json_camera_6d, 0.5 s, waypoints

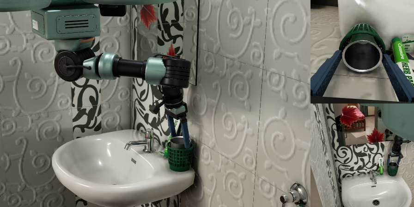R 88 129 1821, 17 91 39, -48 -27 84, 80. Camera 1633, 1 -95 -30
{"arm": {"position": [0.088, 0.129, 1.821], "rotation": [-0.863, 0.330, -0.384, -0.475, -0.267, 0.838], "gripper": 0.080}}

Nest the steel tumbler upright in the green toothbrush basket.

{"arm": {"position": [0.080, 0.089, 1.804], "rotation": [-0.863, 0.329, -0.384, -0.475, -0.267, 0.839], "gripper": 0.080}}
